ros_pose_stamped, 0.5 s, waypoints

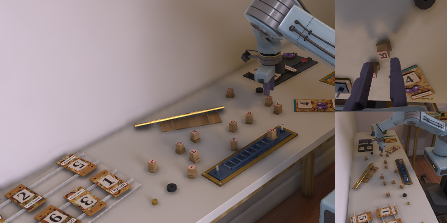R 588 -104 59, -1 -1 -100, 32 -95 1, 27. Camera -297 951 788, 70 -51 -50, -63 -77 -11
pose: {position: {x: 0.5883, y: -0.1036, z: 0.0594}, orientation: {x: 0.987, y: 0.162, z: -0.004, w: 0.003}}
gripper: {position: 0.0270}

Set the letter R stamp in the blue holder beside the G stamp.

pose: {position: {x: 0.5904, y: -0.1012, z: 0.0562}, orientation: {x: 0.987, y: 0.159, z: -0.003, w: 0.004}}
gripper: {position: 0.0276}
